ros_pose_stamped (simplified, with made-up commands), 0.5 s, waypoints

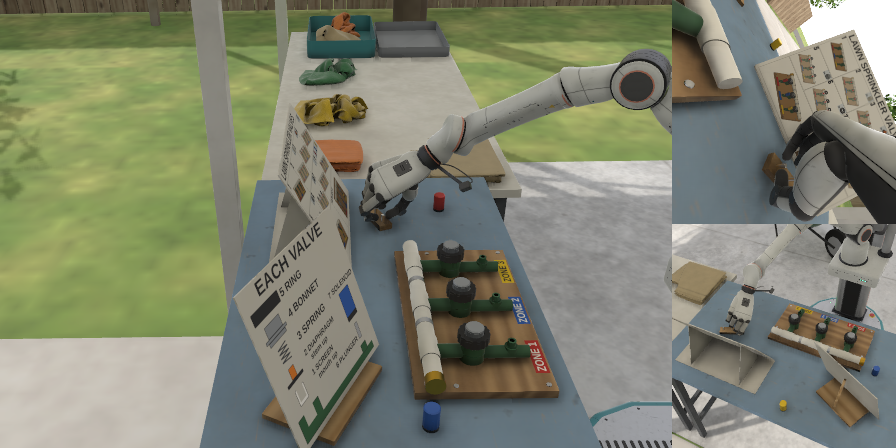R 810 -332 871, 25 -33 -91, 90 43 10, 8, tips 25 46 155, 25 88 157, 9 62 105, -14 57 94, -31 56 85. Base. Camera 887 1140 1723, 2 -86 -51, -100 -2 -1
pose: {position: {x: 0.8104, y: -0.3321, z: 0.8710}, orientation: {x: 0.529, y: 0.822, z: -0.070, w: 0.200}}
gripper: {position: 0.0078}
thumb: {thumb_x: 0.0246, thumb_y: 0.0457, thumb_z: 0.1551}
index: {index_x: 0.0254, index_y: 0.0877, index_z: 0.1568}
middle: {middle_x: 0.0089, middle_y: 0.0619, middle_z: 0.1055}
ring: {ring_x: -0.0142, ring_y: 0.0570, ring_z: 0.0940}
little: {little_x: -0.0307, little_y: 0.0557, little_z: 0.0849}
base: {forward: 0.0000, left: 0.0000, turn_left: 0.000}

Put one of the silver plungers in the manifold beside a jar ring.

pose: {position: {x: 0.8105, y: -0.3321, z: 0.8710}, orientation: {x: 0.529, y: 0.822, z: -0.070, w: 0.200}}
gripper: {position: 0.0000}
thumb: {thumb_x: 0.0247, thumb_y: 0.0524, thumb_z: 0.1550}
index: {index_x: 0.0265, index_y: 0.0783, index_z: 0.1570}
middle: {middle_x: 0.0088, middle_y: 0.0619, middle_z: 0.1056}
ring: {ring_x: -0.0146, ring_y: 0.0575, ring_z: 0.0931}
little: {little_x: -0.0303, little_y: 0.0557, little_z: 0.0850}
base: {forward: -0.0001, left: -0.0001, turn_left: 0.000}
